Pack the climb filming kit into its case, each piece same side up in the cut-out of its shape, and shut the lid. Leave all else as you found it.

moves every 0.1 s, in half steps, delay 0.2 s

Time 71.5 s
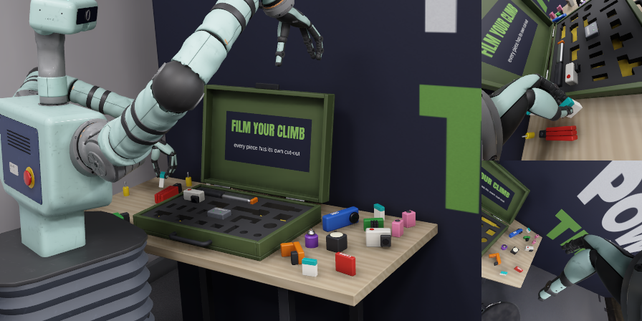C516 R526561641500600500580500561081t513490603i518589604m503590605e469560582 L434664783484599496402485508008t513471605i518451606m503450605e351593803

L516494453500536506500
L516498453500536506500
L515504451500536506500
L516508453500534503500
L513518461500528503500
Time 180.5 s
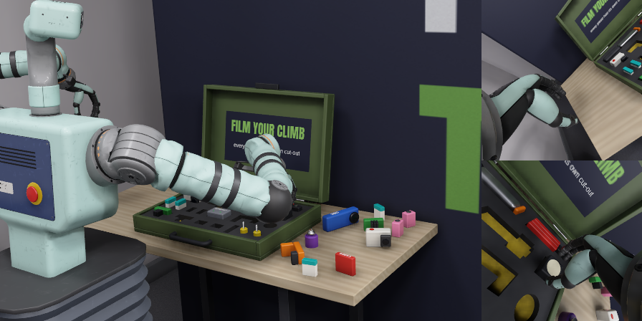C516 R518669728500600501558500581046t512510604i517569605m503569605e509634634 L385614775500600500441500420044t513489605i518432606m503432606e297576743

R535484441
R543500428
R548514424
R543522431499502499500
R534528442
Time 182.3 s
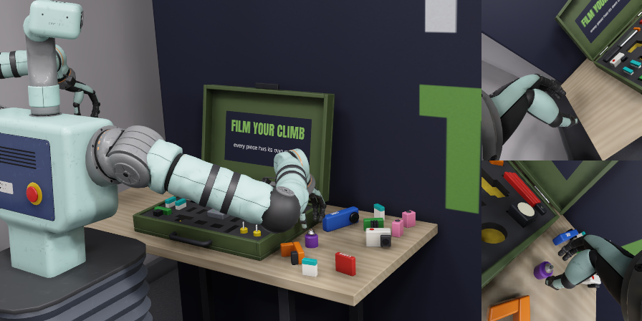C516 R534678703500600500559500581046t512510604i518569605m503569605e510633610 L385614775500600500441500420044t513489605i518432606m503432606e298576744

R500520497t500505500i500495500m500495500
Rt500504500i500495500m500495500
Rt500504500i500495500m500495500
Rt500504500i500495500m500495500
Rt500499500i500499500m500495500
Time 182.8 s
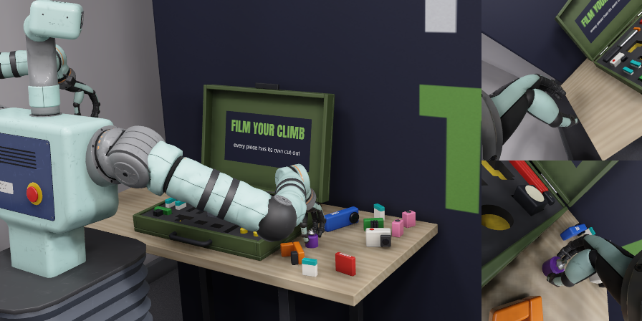C516 R534685703500600500559500581032t513517604i517562605m504561605e509636610 L385614775500600500441500420044t513489605i518432606m503432606e298576743

Rt500501500i500499500m500499500
Rt500507499i500495499m500499499
Rt501514497i500491498m500497498
Ri500492498
Ri500491498m500496499
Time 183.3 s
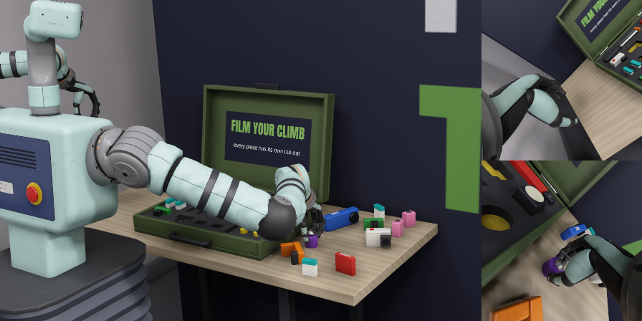C516 R534685703500600500559500581029t513517605i518559606m504558605e509636610 L385614775500600500441500420044t513489605i518432606m503432606e298576744

R499494499t501512498
R499484499t501513497m500495499
R497468500
R486446505501498501500t501514497i499490498
R476430509504500504500t501515497
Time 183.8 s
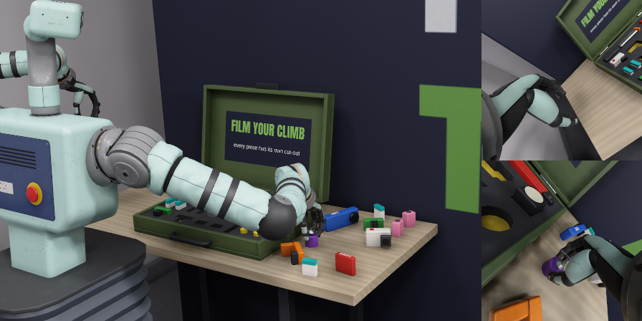C516 R534683703500600500559500581028t513518604i518559605m503558605e510635610 L385614775500600500441500420044t513489605i518432606m503432606e298576743

R464426514505500506500t501516496i499489497m500495498
R455432519505500509500t501517496i499488497
R442454525507500510500
R432482529508500512500
R438500527508500512500
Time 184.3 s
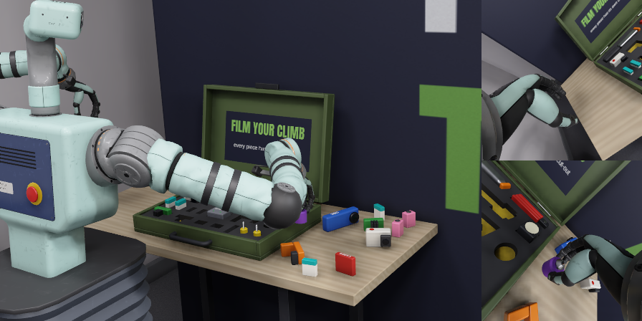C516 R525666707495600504559500581027t513518604i517559606m503557605e512629612 L385614775500600500441500420044t513489605i518432606m503432606e298576744

R449508522507500510500
R461516514507500507500
R474522507505500506500
R487520504e490524504
R496514501
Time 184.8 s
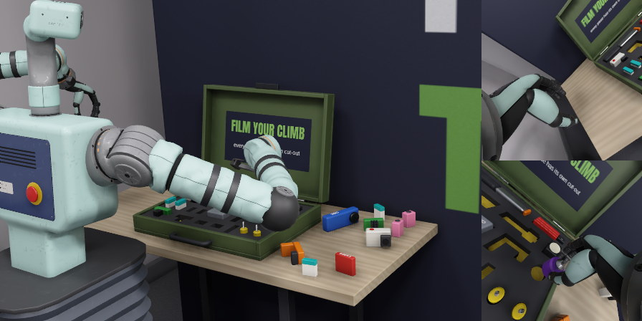C516 R510668714486598511559500581027t512518604i517559606m503557605e510635616 L385614775500600500441500420044t513489605i518432606m503432606e298576743

R500508497
hold
hold
R499496499
hold
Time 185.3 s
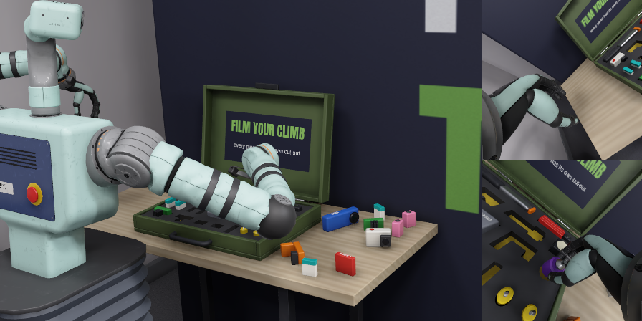C516 R509671714485598511559500581027t512518604i517559606m503557605e509637616 L385614775500600500441500420044t513489605i518432606m503432606e298576743

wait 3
R499500499
R497504497501500501500
R497504497
R499504499
R502502496
R503500494
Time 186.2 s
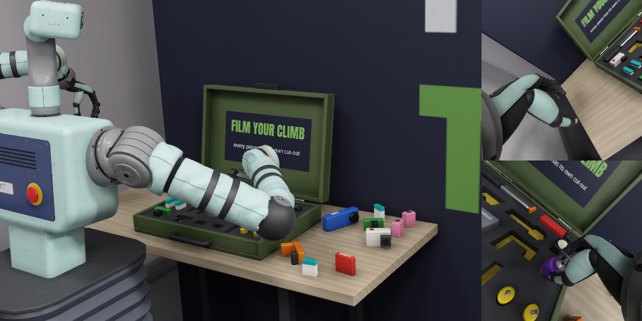C516 R509673714484598512559500581027t512518604i517559606m503557605e508638616 L385614775500600500441500420044t513489605i518432606m503432606e298576744

R499502499496500493500
R494506503491500484500
R491508505488500481500
R493512504487500482500
R494512503491500490500
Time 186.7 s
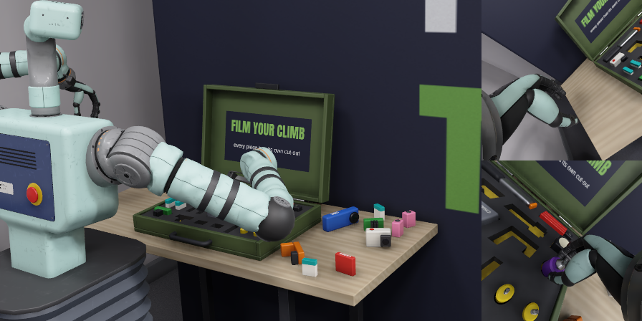C516 R509675714492599507559499581027t512518604i517559606m503557605e508639619 L385614775500600500441500420044t513489605i518432606m503432606e298576744

R497508500495500494500
hold
hold
hold
Rt501513497i500491498m501496499
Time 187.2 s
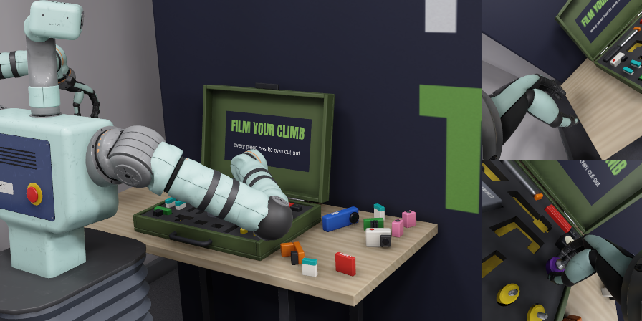C516 R509678715500600501559500581027t512518604i517559606m503557605e507640621 L385614775500600500441500420044t513489605i518432606m503432606e298576743

R499498499t500504499i500497499m500499499
Rt500499500i500501500m500501500
Rt500499500i500501500m500501500
Rt500499500i500502500m500502500
Rt500498500i500503500m500503500
Rt500495500i500506500m500507500
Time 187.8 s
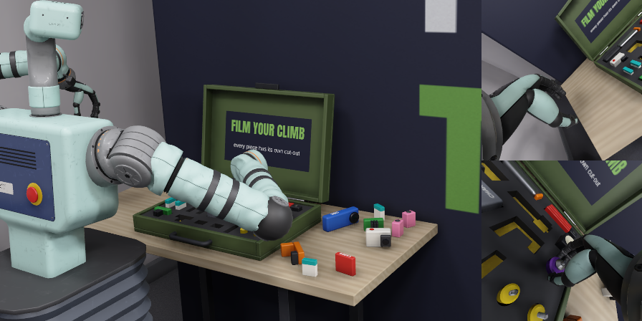C516 R509678715500600501559500581031t512516604i517560606m503559605e507640621 L385614775500600500441500420044t513489605i518432606m503432606e298576743

Rt500496500
Rt500498500i500503500
hold
R499494499
R499480499
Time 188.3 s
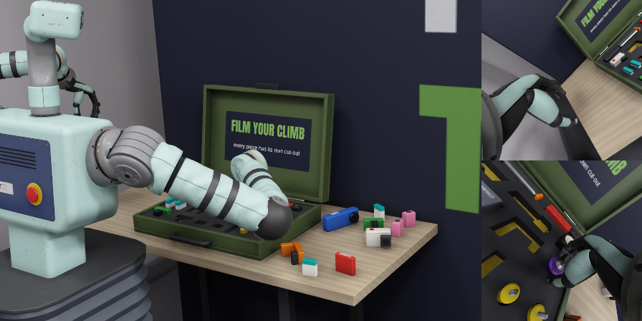C516 R509678715499600501559500581041t512512604i517566606m503565605e507640621 L385614775500600500441500420044t513489605i518432606m503432606e298576743

R500462497
R499450499
R499448496t501504500i500497500m500497500
R504458486500498500500t501506500i500495500m500495500
R510470472i500494500
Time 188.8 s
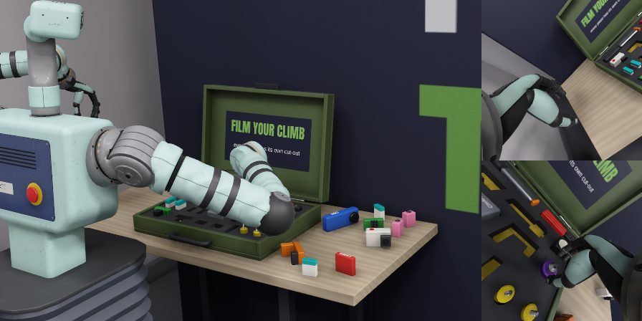C516 R509670714500600501559499581041t512512604i517566606m503566605e510636622 L385614775500600500441500420044t513489605i518432606m503432606e298576743

R516480453500496500500t500505500i500495500m500495500
R524488435500494500500m500499500
R529498419500494500500t500508498i500494498m500497499
R531506412500494500500t500501500i500498500m500499500
R533512411499492499500i500501500
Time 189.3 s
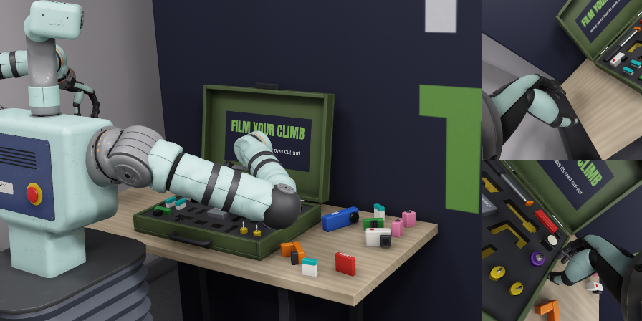C516 R513664703500600501556499583027t513520604i517559606m503560605e512629606 L385614775500600500441500420044t513489605i518432606m503432606e298576743

R534514410499492499500
R533516411499494501500
R531516412499494501500e474448427
R528518418499494499500
R526522425499494499500
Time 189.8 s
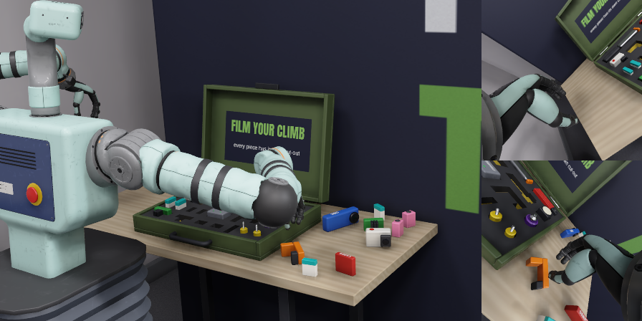C516 R522668678499600501550500587026t513520604i517559605m503559605e506615581 L385614775500600500441500420044t513489605i518432606m503432606e298576744

R523524439
R516522453499496499500
R510520469
R505516482
R500508492
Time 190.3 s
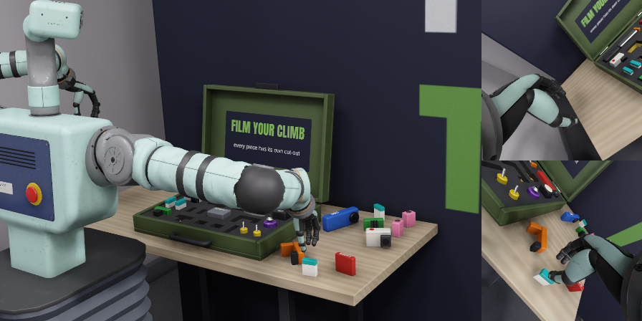C516 R529675661500600500545500589026t513520604i517559605m503559605e501607572 L385614775500600500441500420044t513489605i518432606m503432606e298576744

hold
hold
hold
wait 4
R497510500
R497522500501500501500t500503500i500498500m500497500
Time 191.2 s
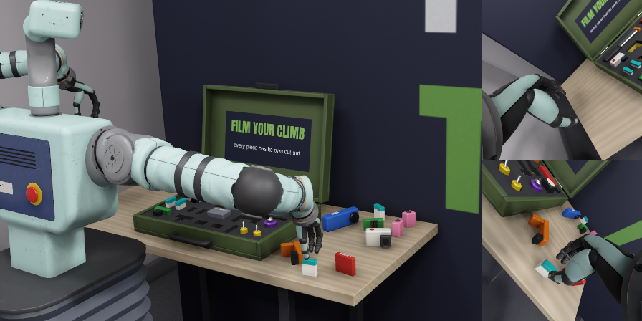C516 R529677659500600500545500589026t513520604i517559605m503559605e501608572 L385614775500600500441500420044t513489605i518432606m503432606e298576744

R499522501t500505500i500495500m500495500
R500516500m500495500
R499508499t500504500i500495500m500495500
Rt500504500i500495500m500495500
Rt500504500i500495500m500495500
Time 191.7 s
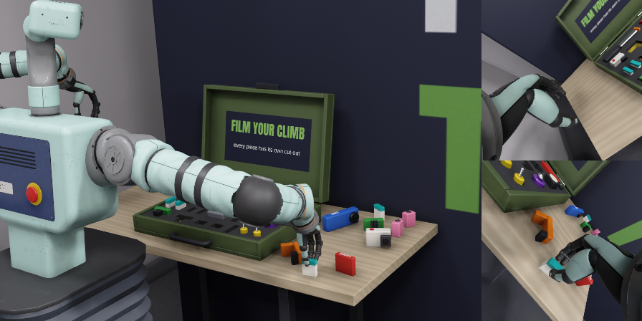C516 R529682660500600500545500589017t513525604i517554605m503554605e500613572 L385614775500600500441500420044t513489605i518432606m503432606e298576744

Rt500504500i500495500m500495500
Rt500501500i500498500m500499500
Rt500506498i500497499m500499499
Rt501511496i500494497m500498498
Rt501514495i500492497m501496498
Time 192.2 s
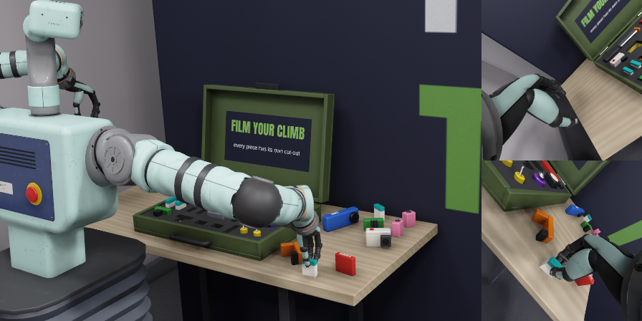C516 R529682660500600500545500589011t513527605i517550606m503550606e500613572 L385614775500600500441500420044t513489605i518432606m503432606e298576744

hold
Ri499491497m500495498
Ri499491497
R499484499
R496470501500498500500
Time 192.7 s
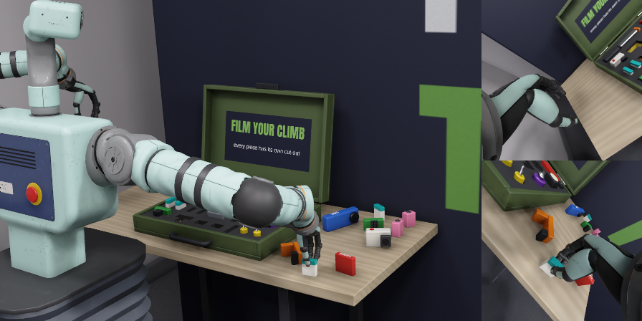C516 R529683660500600500545500589008t513529604i518550605m504550605e500613572 L385614775500600500441500420044t513489605i518432606m503432606e298576744

R487458512497494500500
R478450526497488500500
R464442544497478500500
R452440560496472501500
R444448569494468500500
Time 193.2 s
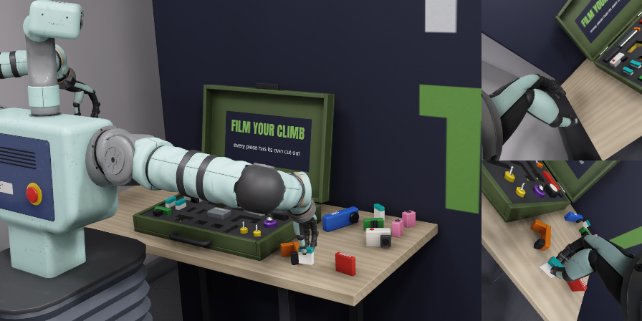C516 R526673664500600499539501592008t513529604i517550605m503550605e504604576 L385614775500600500441500420044t513489605i518432606m503432606e298576744

R438458575494464500500
R438464578494462500500
R438466578494464500500
R437470579494464500500e527548592
R435474578496464498500e521544597
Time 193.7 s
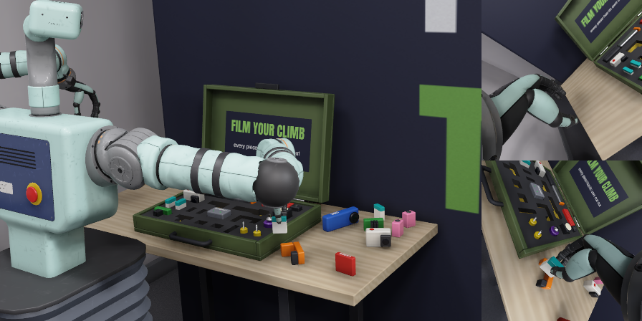C516 R510661684502600493507507600008t513529604i517550605m503550605e512613593 L385614775500600500441500420044t513489605i518432606m503432606e298576744

R435482578496464498500e513536601
R437490576496464498500e506532605
R438496575497464497500
R438500575496464496500
R437502576496464496500
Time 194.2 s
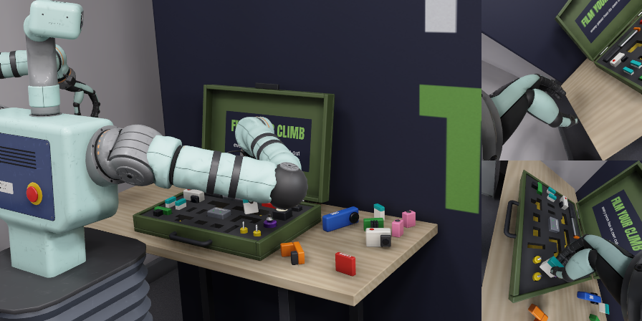C516 R493657706507599489472513595008t513529604i517550605m503550605e515622622 L385614775500600500441500420044t513489605i518432606m503432606e298576744

R437504576497464497500
R438504575499464496500
R438506575499464496500
R438506572499464496500
R440508571500466494500e445510588
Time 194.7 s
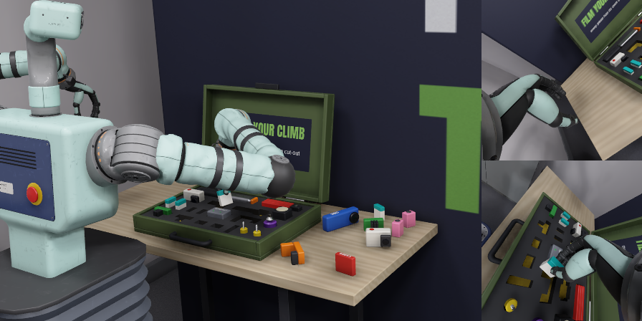C516 R476659728516598489442518579008t513529604i517550605m503550605e508625651 L385614775500600500441500420044t513489605i518432606m503432606e298576743

R449516563500470494500
R456522550500474497500
R470528535500482497500
R482530522501490499500
R491524508501494499500
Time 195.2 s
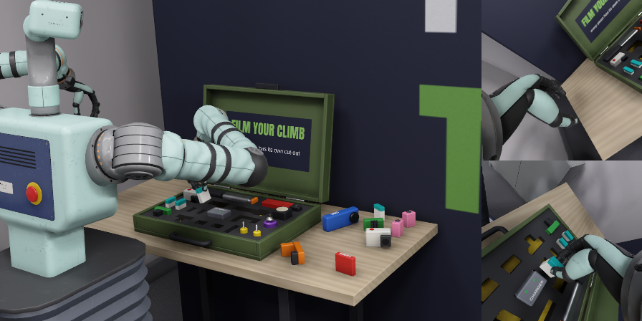C516 R461664746523597492422523558008t513529604i517550605m503550605e494627670 L385614775500600500441500420044t513489605i518432606m503432606e297576743

R497516500
hold
hold
R501498499
hold
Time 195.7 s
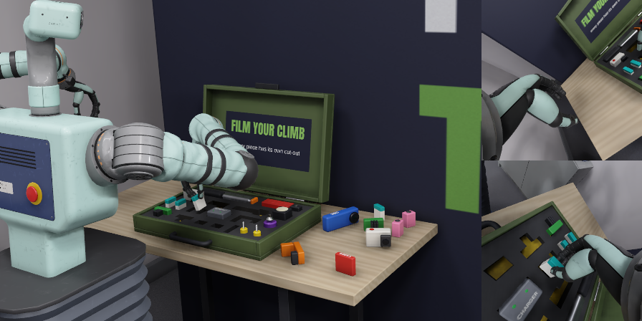C516 R460669748524597493420524555008t513529604i517550605m503550605e492629672 L385614775500600500441500420044t513489605i518432606m503432606e297576743

hold
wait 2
R502496496
hold
R500496494
hold
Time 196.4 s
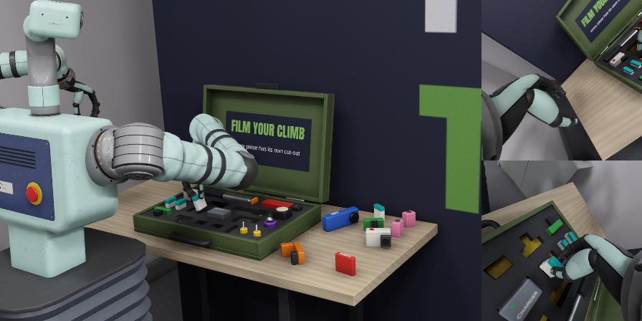C516 R460669748524597493420524555008t513529604i517550605m503550605e492629672 L385614775500600500441500420044t513489605i518432606m503432606e297576743

Rt500512496m501495498
hold
hold
hold
hold
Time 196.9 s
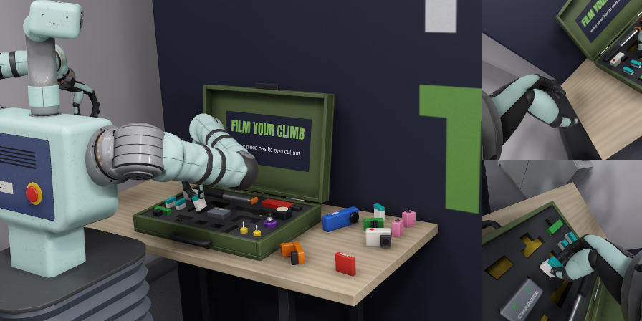C516 R460669748524597493420524555008t513529604i517549605m504550605e492629671 L385614775500600500441500420044t513489605i518432606m503432606e297576743

hold
R503500500503500503500
R503502503505500506500
R501502501
R500502497
R500504497
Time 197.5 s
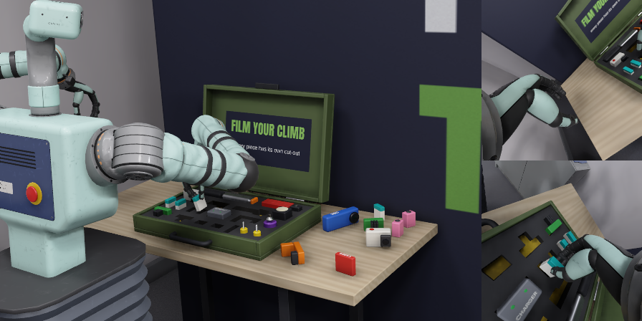C516 R460670749522598496419520556008t513529604i517549605m504550605e492630671 L385614775500600500441500420044t513489605i518432606m503432606e297576743

R499504499
R497502497
R496500496501500501500
R503502494505500514500
R513504494507500526500
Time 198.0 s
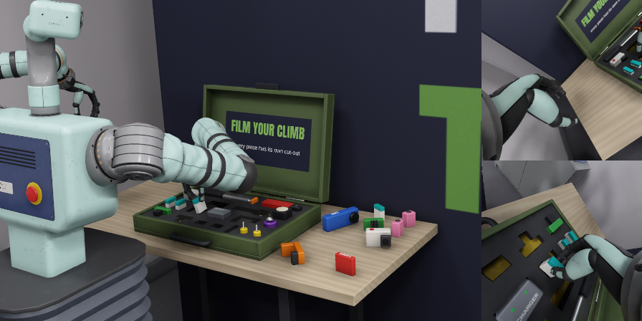C516 R460672749521598496419520556008t513529604i517549605m504550605e491631670 L385614775500600500441500420044t513489605i518432606m503432606e297576743

R516510494507500529500
R516514494507500526500
R509512495506500519500
R504508496504502510500
hold
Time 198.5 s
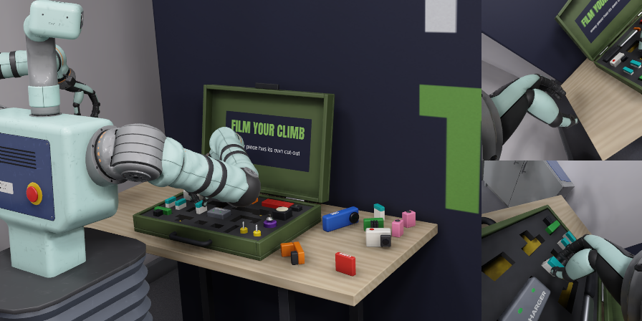C516 R462675748500600501417499556008t513529604i517549605m504550605e492637665 L385614775500600500441500420044t513489605i518432606m503432606e297576743

R500498497
hold
R500498497
Rt501509497i500493497m500496498
Rt500503499i500498499m500499499
Rt500499500i500501500m500501500
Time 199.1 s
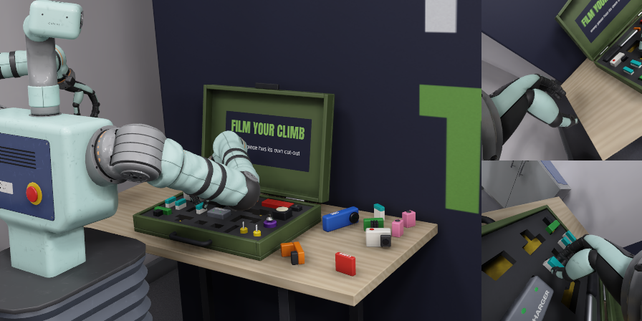C516 R462676748497600502418496557008t513529604i517549605m504550605e492639664 L385614775500600500441500420044t513489605i518432606m503432606e297576743

Rt500499500i500502500m500502500
Rt500499500i500502500m500502500
Rt500498500i500502500m500502500
Rt500497500i500503500m500503500
Rt500498500i500503500m500503500
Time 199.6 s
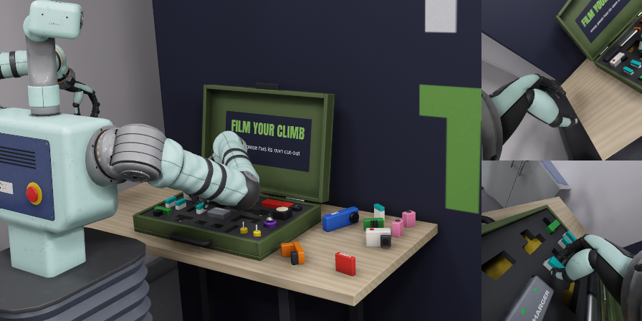C516 R462676748497600502418496557013t513527604i518552605m504552605e492639664 L385614775500600500441500420044t513489605i518432606m503432606e297576743

hold
Rt500499500
R500492497
R500470497
R503448494t500497500i500503500m500503500
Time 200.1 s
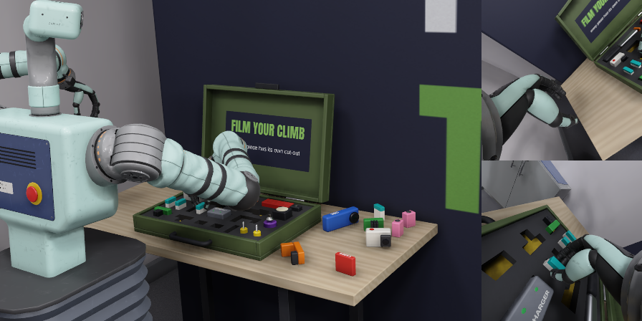C516 R462676748497600502418496557018t512524604i518555605m504555605e492639664 L385614775500600500441500420044t513489605i518432606m503432606e297576743

R511450485499506501500t500496500i500504500m500504500
R524462473499512501500
R540472458500522500500
R554480443500532500500
R563488435500536500500
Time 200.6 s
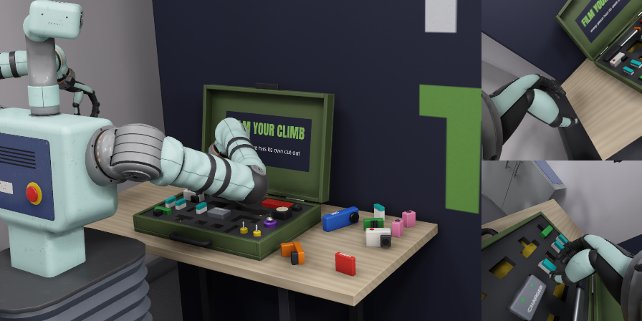C516 R466665744497600502422496562026t512520604i518559605m503559605e497635661 L385614775500600500441500420044t513489605i518432606m503432606e297576743

R566494432500536500500
R564496434500536500500e528504415
R564496434497536500500e522500418
R564498434497538500500
R564498434497538500500
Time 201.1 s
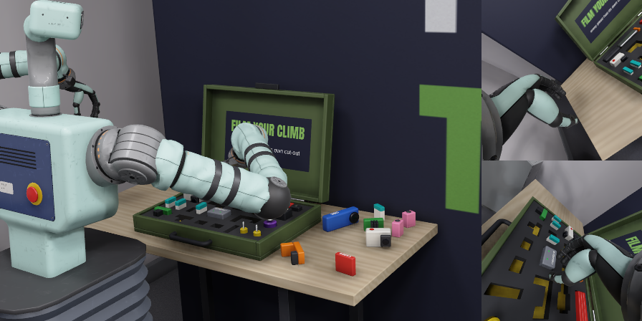C516 R485663725498600503451497587026t512520604i518559605m503559605e509635634 L385614775500600500441500420044t513489605i518432606m503432606e297576743

R563498432499536499500
R563496432500536500500
R564498434499536501500
R564500434497538500500
R564500434499538499500e493480430
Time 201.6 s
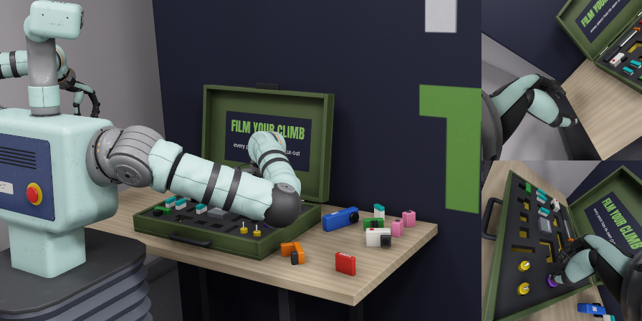C516 R504664707499600503486497599026t512520604i518559605m503559605e512629610 L385614775500600500441500420044t513489605i518432606m503432606e298576743

R564502434499536499500e490482436
R564508434499536499500
R563510435497538500500
R563508435499538501500
R564508434500538500500
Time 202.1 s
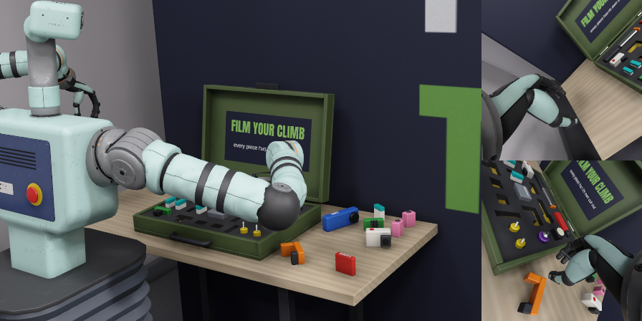C516 R520665690500600502518498598026t512520604i518559605m503559605e510624595 L385614775500600500441500420044t513489605i518432606m503432606e298577744

R563510432499538499500
R561510434499536499500e485484465
R561510436499536499500e484492471
R560514438497536500500
R551518446497532500500
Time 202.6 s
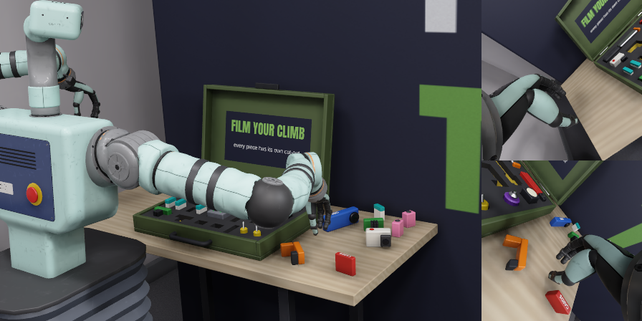C516 R540669670500600501555499584026t512520604i518559605m503559605e505617580 L385614775500600500441500420044t513489605i518432606m503432606e298576744

R542522457499524499500
R527522470500516500500
R514518482500510500500
R503510492
hold
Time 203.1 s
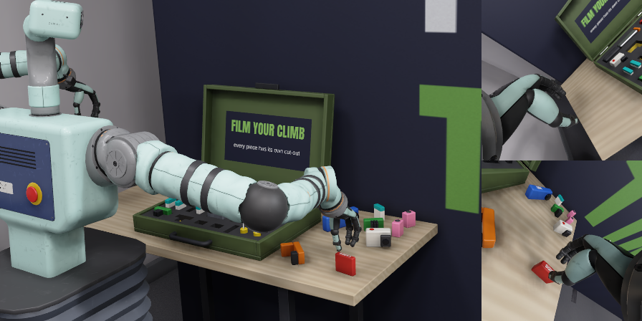C516 R550675660499600501571500570026t512520604i518559605m503559605e503618577 L385614775500600500441500420044t513489605i518432606m503432606e298576744

hold
hold
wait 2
R499498501
R497498503
R497496500
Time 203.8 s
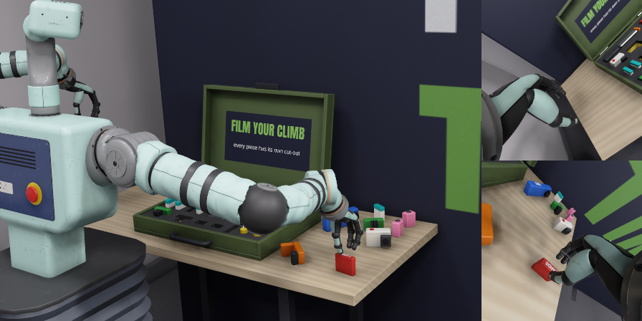C516 R550676660500600500571500570026t512520604i518559605m503559605e503618577 L385614775500600500441500420044t513489605i518432606m503432606e298576744

hold
hold
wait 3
R497510497500502500500
R496524496t500502500i500498500m500497500
R497524497499502499500t500505500i500495500m500495500
